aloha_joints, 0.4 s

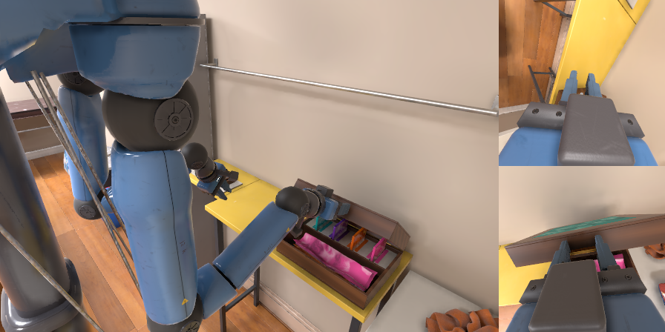R joints -4 -8 123 1 -50 -1, 571 -176 241, 90 8 -42, 9 -100 -1, 50. L joints -30 -15 136 154 96 -49, 401 141 185, 54 19 -82, 78 27 57, 20. Torso joints 795. Base. Camera -39 -566 693, 55 71 -44, 79 -61 1
[-0.523, -0.267, 2.371, 2.695, 1.670, -0.859, 0.21, -0.074, -0.138, 2.143, 0.020, -0.867, -0.012, 0.53, 0.795, 0.000, 0.000, 0.000]

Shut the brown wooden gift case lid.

[-0.520, -0.268, 2.371, 2.696, 1.668, -0.860, 0.21, -0.085, -0.197, 2.127, -0.009, -0.751, 0.010, 0.48, 0.795, 0.000, 0.000, 0.000]
